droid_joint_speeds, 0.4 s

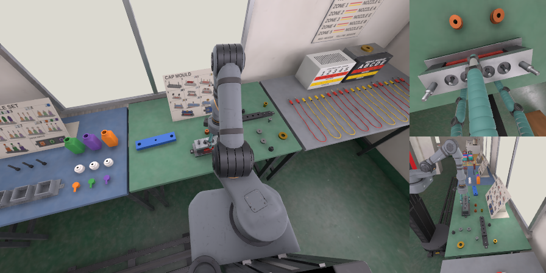R joints -19 24 51 128 -7 2 -36, 493 28 77, 0 0 -100, 60 -80 0, 82. Torso joints 872. Base. Head -8 57. Camera 10 160 893, 54 -7 -84, -13 -99 0

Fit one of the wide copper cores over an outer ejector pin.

[0.00, 0.00, 0.01, -0.01, -0.01, 0.01, 0.00, 0.24, 0.000, 0.000, 0.000, 0.000, 0.00, 0.00]
